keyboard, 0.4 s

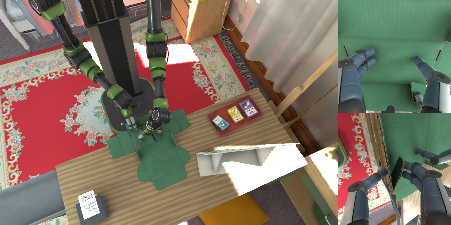R -191 1294 527, 19 89 -41, 36 -45 -82, 29, tips 0 -24 144, 12 23 146, -12 22 146. L -88 1319 465, 1 100 0, -92 0 -39, 81, tips 0 49 146, 12 -49 147, -12 -49 147. Base. Camera 2198, 1 91 42, 100 -1 0

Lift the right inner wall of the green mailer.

R> a33 f4 s26 k4 q18 l3 z41 thumb 0 -8 1 index 0 9 0 middle 0 11 -1 L> x15 thumb 0 -1 0 middle 0 0 -1
